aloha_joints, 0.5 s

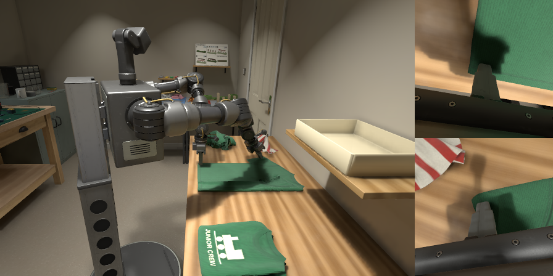R joints 90 -6 -122 52 -45 -12 -31, 749 -18 20, 58 5 -81, 9 -100 0, 0. L joints 100 2 -117 116 -62 -2 -3, 395 47 18, 0 0 -100, -41 -91 0, 0. Torso joints 679. Base. Camera -87 -955 566, 43 83 -34, 89 -45 2
[1.741, 0.041, -2.040, 2.028, -1.077, -0.042, -0.061, 0.00, 1.570, -0.102, -2.136, 0.914, -0.780, -0.207, -0.541, 0.00, 0.679, 0.000, 0.000, 0.000]

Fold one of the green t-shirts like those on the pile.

[1.754, 0.035, -2.029, 2.026, -1.087, -0.019, -0.045, 0.24, 1.544, -0.207, -2.092, 0.738, -0.948, -0.222, -0.386, 0.23, 0.679, 0.000, 0.000, 0.000]
